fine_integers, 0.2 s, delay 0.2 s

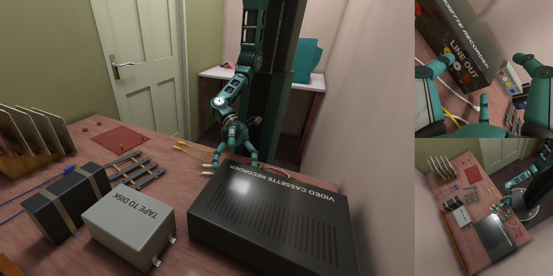R 410 207 92, 78 58 -22, 62 -71 34, 119, tips 0 -68 152, 58 34 152, -59 34 152. Base. Camera 792 462 438, -62 -59 -52, -70 72 1
40992,20691,9166,-20487,-11130,-18393,11928,0,-6809,15224,5842,3373,15235,-5912,3414,15215,0,0,0

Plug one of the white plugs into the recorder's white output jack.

41430,21516,8993,-20472,-11163,-18381,11913,0,-6808,15220,5864,3397,15231,-5944,3374,15208,5,0,4
